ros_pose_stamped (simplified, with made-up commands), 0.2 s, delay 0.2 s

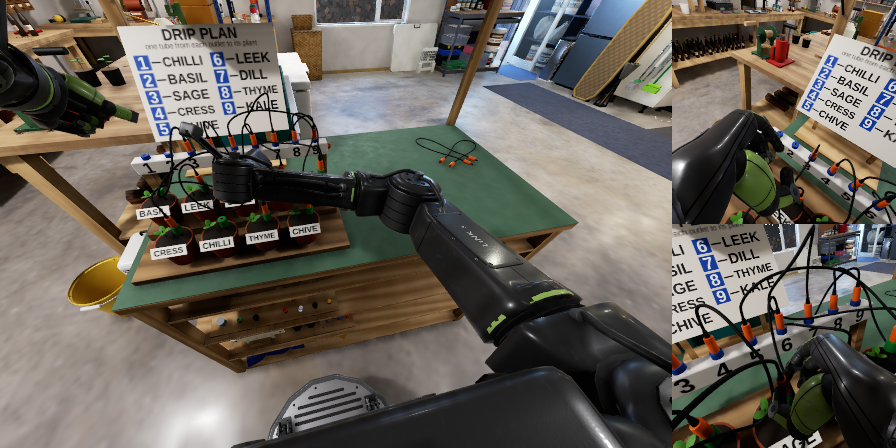R 614 119 152, 54 49 -68, 74 -67 10, 2, tips 20 33 107, 19 56 108, 6 45 64, -10 43 57, -21 41 52. L 566 258 324, 57 -40 -72, -57 -82 0, 11, tips 17 -28 106, 17 -65 108, 7 -44 74, -10 -40 66, -22 -39 59. Base. Camera 99 -15 489, 66 -14 -74, -21 -98 0
right_pose: {position: {x: 0.6144, y: 0.1191, z: 0.1518}, orientation: {x: -0.830, y: -0.392, z: -0.380, w: 0.118}}
right_gripper: {position: 0.0020}
right_thumb: {thumb_x: 0.0203, thumb_y: 0.0335, thumb_z: 0.1066}
right_index: {index_x: 0.0185, index_y: 0.0562, index_z: 0.1080}
right_middle: {middle_x: 0.0063, middle_y: 0.0447, middle_z: 0.0636}
right_ring: {ring_x: -0.0099, ring_y: 0.0425, ring_z: 0.0568}
right_little: {little_x: -0.0214, little_y: 0.0413, little_z: 0.0518}
left_pose: {position: {x: 0.5656, y: 0.2577, z: 0.3241}, orientation: {x: 0.885, y: -0.275, z: 0.359, w: 0.114}}
left_gripper: {position: 0.0110}
left_thumb: {thumb_x: 0.0173, thumb_y: -0.0284, thumb_z: 0.1064}
left_index: {index_x: 0.0175, index_y: -0.0652, index_z: 0.1081}
left_middle: {middle_x: 0.0067, middle_y: -0.0435, middle_z: 0.0739}
left_ring: {ring_x: -0.0100, ring_y: -0.0401, ring_z: 0.0656}
left_little: {little_x: -0.0216, little_y: -0.0393, little_z: 0.0591}
base: {forward: 0.0000, left: 0.0000, turn_left: 0.000}

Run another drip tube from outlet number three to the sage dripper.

right_pose: {position: {x: 0.6139, y: 0.1192, z: 0.1370}, orientation: {x: -0.815, y: -0.417, z: -0.399, w: 0.055}}
right_gripper: {position: 0.0000}
right_thumb: {thumb_x: 0.0203, thumb_y: 0.0554, thumb_z: 0.0926}
right_index: {index_x: 0.0237, index_y: 0.0355, index_z: 0.0932}
right_middle: {middle_x: 0.0063, middle_y: 0.0455, middle_z: 0.0632}
right_ring: {ring_x: -0.0099, ring_y: 0.0435, ring_z: 0.0557}
right_little: {little_x: -0.0214, little_y: 0.0417, little_z: 0.0511}
left_pose: {position: {x: 0.5659, y: 0.2581, z: 0.3238}, orientation: {x: 0.885, y: -0.274, z: 0.359, w: 0.114}}
left_gripper: {position: 0.0109}
left_thumb: {thumb_x: 0.0173, thumb_y: -0.0283, thumb_z: 0.1064}
left_index: {index_x: 0.0175, index_y: -0.0651, index_z: 0.1081}
left_middle: {middle_x: 0.0066, middle_y: -0.0431, middle_z: 0.0736}
left_ring: {ring_x: -0.0101, ring_y: -0.0401, ring_z: 0.0653}
left_little: {little_x: -0.0214, little_y: -0.0393, little_z: 0.0591}
base: {forward: -0.0001, left: 0.0001, turn_left: 0.000}
